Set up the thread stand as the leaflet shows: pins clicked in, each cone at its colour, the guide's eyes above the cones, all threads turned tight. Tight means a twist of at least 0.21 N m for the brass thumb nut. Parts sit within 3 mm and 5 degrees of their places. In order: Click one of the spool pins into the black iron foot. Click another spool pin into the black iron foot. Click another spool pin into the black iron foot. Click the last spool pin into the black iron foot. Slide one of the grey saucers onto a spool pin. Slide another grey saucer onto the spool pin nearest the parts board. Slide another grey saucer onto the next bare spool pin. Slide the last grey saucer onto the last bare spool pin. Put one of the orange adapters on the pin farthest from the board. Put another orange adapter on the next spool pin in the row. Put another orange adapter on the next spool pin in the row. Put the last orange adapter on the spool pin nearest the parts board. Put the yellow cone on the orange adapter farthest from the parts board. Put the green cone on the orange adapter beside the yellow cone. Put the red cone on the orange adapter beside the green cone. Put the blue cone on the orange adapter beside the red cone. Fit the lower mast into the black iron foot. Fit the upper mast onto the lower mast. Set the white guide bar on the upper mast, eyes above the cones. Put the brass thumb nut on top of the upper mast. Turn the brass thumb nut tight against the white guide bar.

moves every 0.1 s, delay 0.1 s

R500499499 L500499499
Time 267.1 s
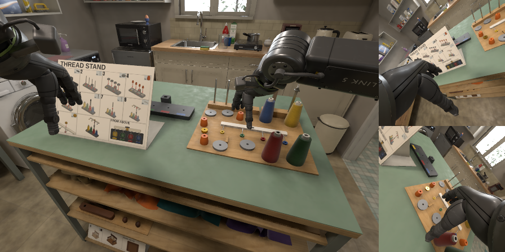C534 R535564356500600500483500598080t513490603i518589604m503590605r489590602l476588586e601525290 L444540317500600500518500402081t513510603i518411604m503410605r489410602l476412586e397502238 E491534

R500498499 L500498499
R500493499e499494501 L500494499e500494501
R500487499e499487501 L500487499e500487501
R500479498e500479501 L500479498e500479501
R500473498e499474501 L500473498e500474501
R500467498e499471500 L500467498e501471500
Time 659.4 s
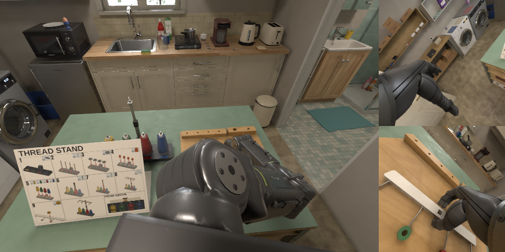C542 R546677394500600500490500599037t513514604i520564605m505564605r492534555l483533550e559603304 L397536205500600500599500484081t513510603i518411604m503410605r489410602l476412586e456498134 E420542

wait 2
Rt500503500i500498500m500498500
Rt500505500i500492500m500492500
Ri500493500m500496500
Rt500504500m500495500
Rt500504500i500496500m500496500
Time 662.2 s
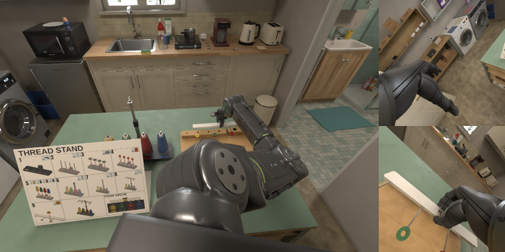C542 R533639413500600500490500599019t512522604i519554605m505555605r492535547l482535543e557596316 L397536205500600500599500484081t513510603i518411604m503410605r489410602l476412586e456498134 E420542

R457456514r500501500
R450460509
R446462507
R444464505
R443464505
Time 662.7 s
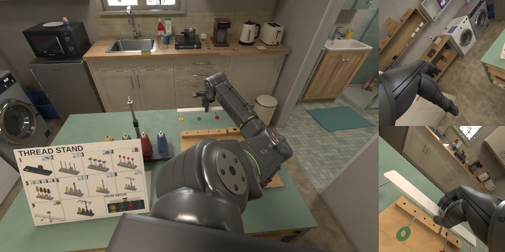C542 R514622418500600500490500599019t513523604i519555605m505555605r492536547l482535543e551592328 L397536205500600500599500484081t513510603i518411604m503410605r489410602l476412586e456498134 E420542

R444464505e480477532
R443464505e481470532
R443464505e477469532
R443464504e471471531
R443465504e468471529
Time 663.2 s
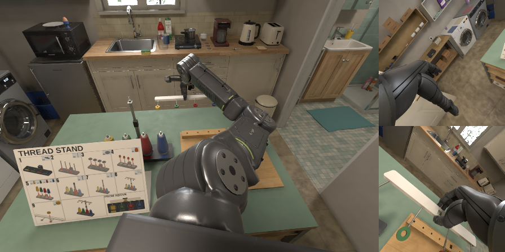C542 R490608420500600500490500599019t513523604i519555605m505555605r492536547l482535543e542583341 L397536205500600500599500484081t513510603i518411604m503410605r489410602l476412586e456498134 E420542

R443467502e468467527
R442471498e468464525
R442476493e469464521
R440483487e467467518
R439488482
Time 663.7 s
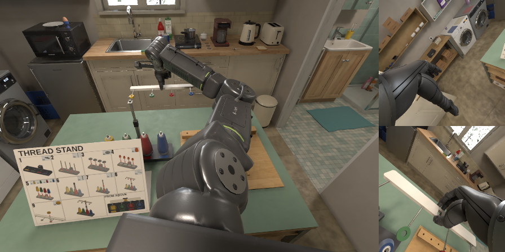C542 R465596420500600499490501599019t513523604i519555605m505555605r492536547l482535543e529569352 L397536204500600500599500484081t513510603i518411604m503410605r489410602l476412586e456498133 E420542

R438492479
R440494478
R446496480
R456497483
R470499488
